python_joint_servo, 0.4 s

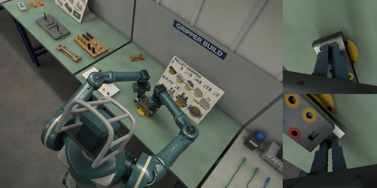R joints 89 24 -92 80 90 -87 17, 527 -103 106, 0 0 -100, 61 -79 0, 9. L joints 98 2 -113 52 -70 79 83, 575 27 104, -1 1 -100, 61 -79 -1, 9. Torso joints 462. Base. Camera -185 -212 1253, 55 17 -82, 44 -89 11
right.servo_j([1.550, 0.425, -1.613, 1.389, 1.563, -1.517, 0.304])
right.gripper.move(0.009)
left.servo_j([1.702, 0.041, -1.965, 0.902, -1.218, 1.370, 1.453])
left.gripper.move(0.009)
torso.move(0.462)
base.move(0.000, 0.000, 0.000)

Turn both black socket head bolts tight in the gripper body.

right.servo_j([1.542, 0.426, -1.602, 1.393, 1.560, -1.519, 0.511])
right.gripper.move(0.000)
left.servo_j([1.693, 0.039, -1.948, 0.895, -1.238, 1.369, 1.246])
left.gripper.move(0.000)
